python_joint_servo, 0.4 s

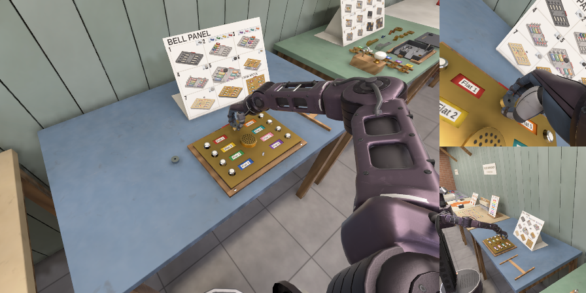R joints 89 49 -117 71 92 -26 14, 615 -283 47, 0 4 -100, 98 21 1, 18, tips 13 22 104, 19 54 106, 5 52 105, -9 36 47, -18 35 42. Torso joints 697. Base. Camera 124 -31 564, 61 -24 -76, -36 -93 0
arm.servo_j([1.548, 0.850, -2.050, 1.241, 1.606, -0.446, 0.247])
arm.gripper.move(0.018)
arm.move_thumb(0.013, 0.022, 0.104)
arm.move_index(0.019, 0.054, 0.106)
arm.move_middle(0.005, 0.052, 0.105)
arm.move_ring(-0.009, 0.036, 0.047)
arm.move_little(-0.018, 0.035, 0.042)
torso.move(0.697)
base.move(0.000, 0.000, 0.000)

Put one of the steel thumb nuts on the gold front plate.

arm.servo_j([1.536, 0.847, -2.048, 1.232, 1.608, -0.439, 0.241])
arm.gripper.move(0.003)
arm.move_thumb(0.015, 0.036, 0.100)
arm.move_index(0.018, 0.043, 0.102)
arm.move_middle(0.006, 0.048, 0.104)
